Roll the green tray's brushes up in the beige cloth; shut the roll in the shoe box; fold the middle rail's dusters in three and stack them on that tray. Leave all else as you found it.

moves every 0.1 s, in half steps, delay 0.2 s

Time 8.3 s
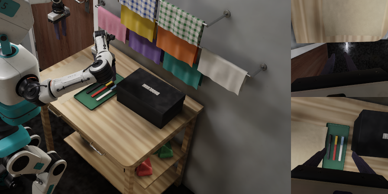C544 R470837638505600506574500433107e473761560 L398836719501600500436500423038e324781709

R494504507497500503497 L495502508
hold
hold
R500500500500500500497
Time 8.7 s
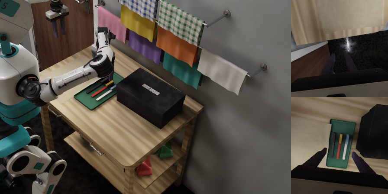C544 R467839641500600500574500433107e472762566 L396837722501600500430500428038e322782709

R500500500
hold
hold
R501530502e500504506
R503560501
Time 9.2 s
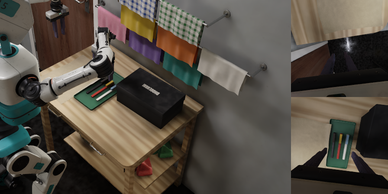C544 R467839641500600500574500433104e472762566 L396837722501600500431500428038e322782709

R503570501
R503568503
R501568504
R503566501e504524516
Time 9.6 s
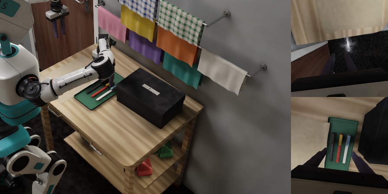C544 R467853641500600500574500433104e474767569 L396837722501600500431500428038e322782709

R503550501
R500530500
R500522500
R500520500
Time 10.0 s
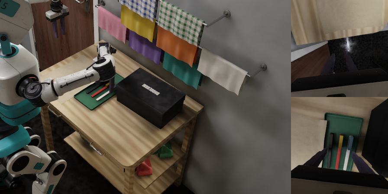C544 R468864642500600500574500433104e474771571 L396837722501600500431500428038e322782709

R500514500
hold
hold
hold
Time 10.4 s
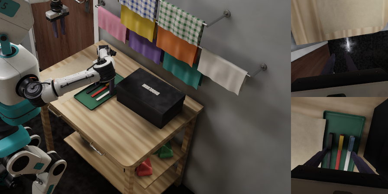C544 R468867641500600500574500433104e475773571 L396837722501600500431500428038e322782709

hold
R500502500
hold
R500504500
R500504500
R500504500
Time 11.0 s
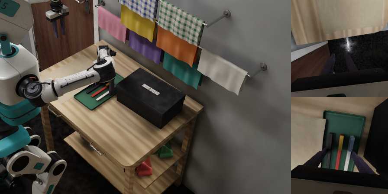C544 R468868641500600500574500433104e475773571 L396837722501600500431500428038e322782709

R500506500
R500506500500500500500
R500508500
R500510500
R500500500
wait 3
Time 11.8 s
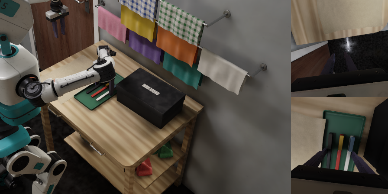C544 R468868641500600500574500433104e475773572 L396837722500600500431500428038e322782709

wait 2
R500500500500500500493
hold
R500500500500500500492
R500500500500500500492
hold
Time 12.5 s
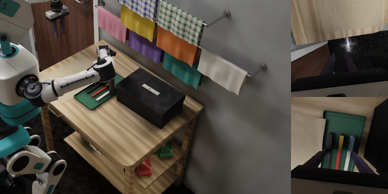C544 R468867641500600500574500433096e475773572 L396837722501600500431500428038e322782709

R500500500500500500492
hold
R500500500500500500493
hold
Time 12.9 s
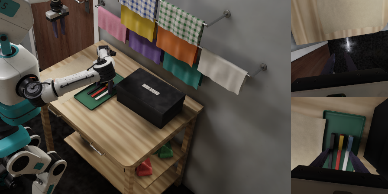C544 R468868641500600500574500433083e475773572 L396837722501600500431500428038e322782709

R500500500500500500492
hold
R500500500500500500493
hold
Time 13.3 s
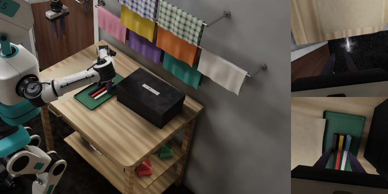C544 R468867641500600500574500433068e475773572 L396837722501600500431500428038e322782709

R500500500500500500493
hold
R500500500500500500492
hold
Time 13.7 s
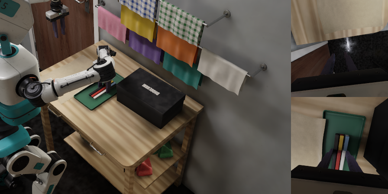C544 R468867641500600500574500433054e475773572 L396837722501600500431500428038e322782709

R500500500500500500492
hold
hold
hold
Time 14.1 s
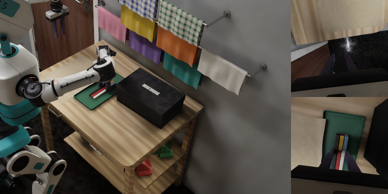C544 R468867641500600500574500433047e475773572 L396837722501600500431500428038e322782709

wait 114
R500498500
R498490501
R498480501
R497476503
R496476506500498500500
R491476510500492500500
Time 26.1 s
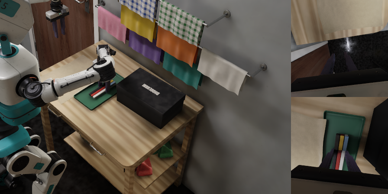C544 R467865642500600500574500433047e475772571 L396837722501600500431500428038e322782709

R484476515500484500500
R479478519500482500500
R478480521500480500500
R475486524500474500500
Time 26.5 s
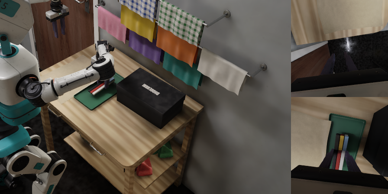C544 R465860644500600500579500439047e473770573 L396837722501600500431500428038e322782709

R473494525500470500500
R473500525500468500500e488498530
R474502527500466500500
R474502527500466500500
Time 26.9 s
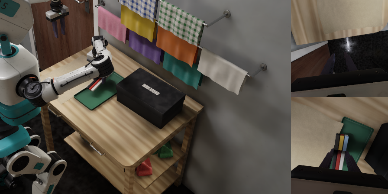C544 R459857649500600500590500456047e471770579 L396837722500600500431500428038e322782709

R474502527500468500500
R474500527500468500500
R474500527500466500500
R474500527500466500500
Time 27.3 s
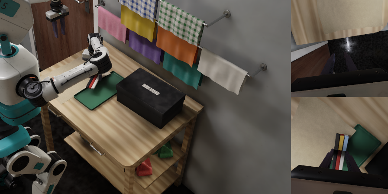C544 R454858655500600499598500480047e469771585 L396837722500600500431500428038e322782709

R474500527502468499500
R472500528502468499500e484500525
R471500526500466500500e483502528
R474500527500466500500e483506528
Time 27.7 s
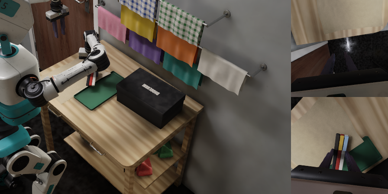C544 R448858661500600500600500506047e465773591 L396837722500600500431500428038e322782709

R474502527500468500500e483506523
R474500527501468502500
R474498527500466500500
R474500527500466500500
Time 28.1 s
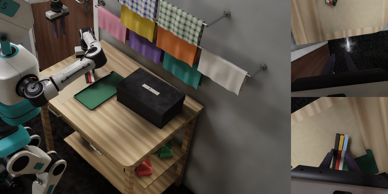C544 R442858667500600499595500531047e461774597 L396837722500600500431500428038e322782709

R474500527502468499500
R474500527502468499500
R473502525500468500500
R480512520500474500500
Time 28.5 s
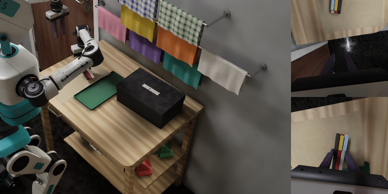C544 R436858673500600500584500554047e457777603 L396837722500600500431500428038e322782709

R485520516502480499500
R488524513502484499500e488508513
R487524511500486500500
R492518507
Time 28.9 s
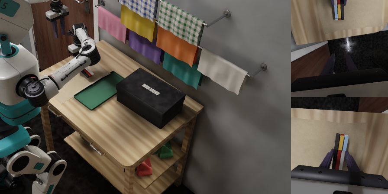C544 R432861677500600500573500568047e454780607 L396837722500600500431500428038e322782709

R498514501500498500500
R500510500
R500510500
R500510500
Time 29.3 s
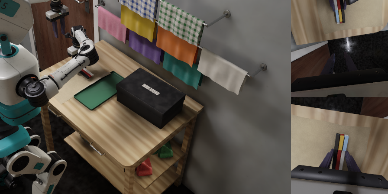C544 R430865678500600500569500572047e453782608 L396837722501600500431500428038e322782709

R500510500
R500506500
hold
hold
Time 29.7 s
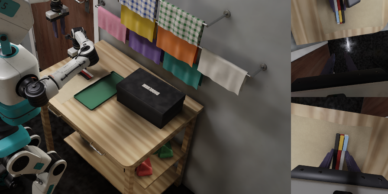C544 R430867678500600500569500572047e453783608 L396837722501600500431500428038e322782709

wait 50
R500500500500500500485
R500502500501500502511
hold
hold
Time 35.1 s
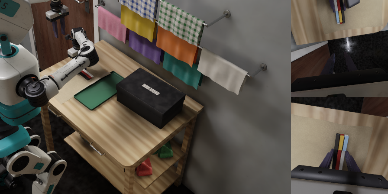C544 R430868678500600500569500572047e453783608 L396837722501600500431500428038e322782709

hold
hold
hold
hold
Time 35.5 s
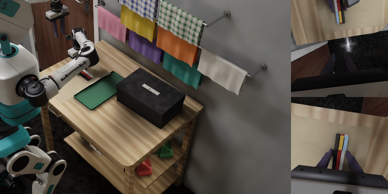C544 R430868678499600500569500572058e453783608 L396837722501600500431500428038e322782709

hold
R500484500 L512504498
R502466499499500498500 L523506493
R504460499 L527508492
R506462498500500500497 L526508495
R519468499500500500500 L528508494
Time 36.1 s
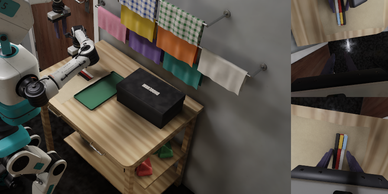C544 R431862678500600500569500572058e453780608 L400838721500600500431500428038e326782709

R534476500500500500494 L529510491
R542480503e507492491 L536518487
R544482503500500500495e504490494 L542524482500500500497
R544492505 L545528479
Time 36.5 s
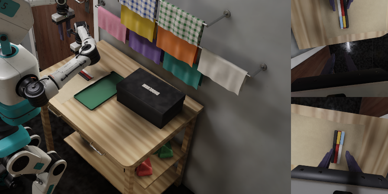C544 R437856678500600500569500572052e455778606 L406841719500600500430500428038e332783708

R545504506500500500495 L545530479
R546512508 L545530479
R546512508499500498495 L547530478
R545510506 L547530478
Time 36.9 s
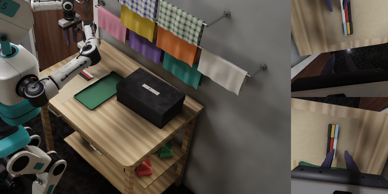C544 R447856679500600500569500572042e455779605 L416847715500600500431500428035e342786705

R546510508500500500495 L545530479e542508482
R546510508 L545530479e542508480
R543510507 L545530479500500500497e547512476
R527506505 L547530478e543514473
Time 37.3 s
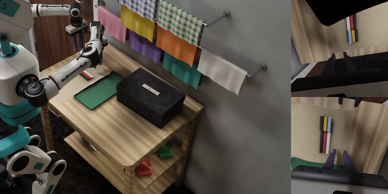C544 R457858681499600500569501572032e455783607 L426854710500600500431500428035e352788701

L544526479502500499500
L525516486
hold
L501500502
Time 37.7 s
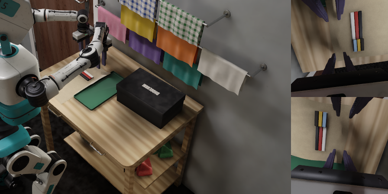C544 R460859682500600500569500572032e454784607 L435859706499600500431500428032e360791696

hold
hold
R500524500 L499524498
R500546500 L499544498
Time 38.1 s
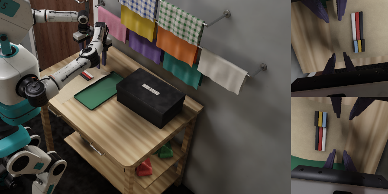C544 R460859682500600500569500572032e454784607 L435859706500600500431500428032e360791696

R500540500 L500538500
R500518500 L500518500
R500508500 L499508498
R500508500 L500508500
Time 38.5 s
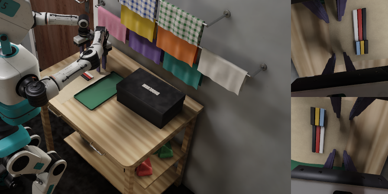C544 R460866682500600500569500572032e454788608 L435866706500600500431500428032e360795696

R500506500 L501506502
hold
hold
hold
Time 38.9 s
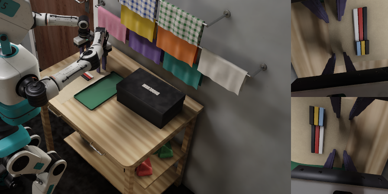C544 R460867682500600500569500572032e454789608 L435867706500600500431500428032e360795696

L500502500
R500502500 L500504500
R500504500 L500506500
R500504500 L500506500
R500504500 L500506500
hold
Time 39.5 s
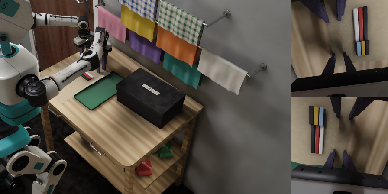C544 R460868682500600500569500572032e454789608 L435868706500600500431500428032e360796696

R500502500500500500496 L499506498498500501494
R497502499 L497506497
R497504497500500500490 L497506497500500500490
R497504497 L496506495
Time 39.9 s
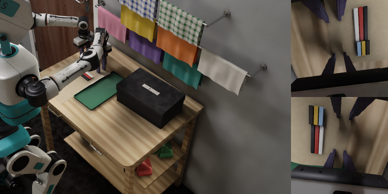C544 R460868682500600500569500572032e454789607 L435868706500600500431500428032e360796696

R497504497500500500496 L496508495500500500490
R497504497 L495508498
R497506497500500500495 L495508498498500501496
R496506495 L494508496
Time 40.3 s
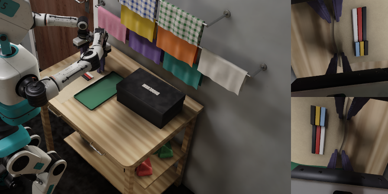C544 R459868681500600500569499572018e455789607 L434868705501600501431501428017e359796697

R496506495498500501497 L494508496499500503497
L494508496
R497508497500500500497 L494508496500500500497
R496508495 L494508496
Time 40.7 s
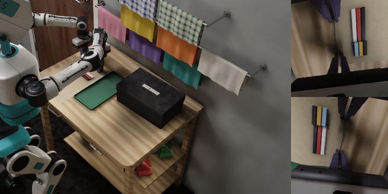C544 R459868680501600500569500572010e456788606 L433868704500600500431500428010e359796697

R496508495498500501495 L494508496499500503495
R496506495
L497508497
L497508497
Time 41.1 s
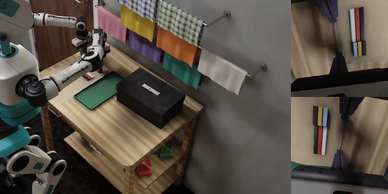C544 R458868680501600500570499572002e457788606 L433868704500600500431500428002e358796698

R499508498
hold
L497510499
hold
hold
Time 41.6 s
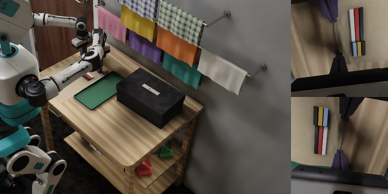C544 R458868679501600500570499572002e457788605 L433868703500600500431500428002e358796698

R499500496 L497500497
R497490497 L497492497
R496478495502500499500 L494480496501502497500
R493470492507500495500 L493470492506502493500
R489470489510500492500 L489470489510500492500
R488472485511500489500 L487472488511500489500
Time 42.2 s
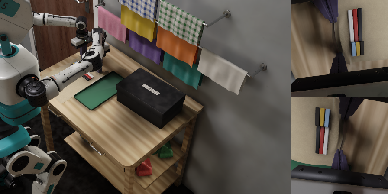C544 R457865679501600501570498572002e459785603 L432865703501600501430502429002e355794700

R485474484514500486500 L484474485514500486500
R480474482515500484500 L480474482516500485500
R479480478515500484500e513460467 L479480478516500485500
R478486476516500485500 L479486478515500484500
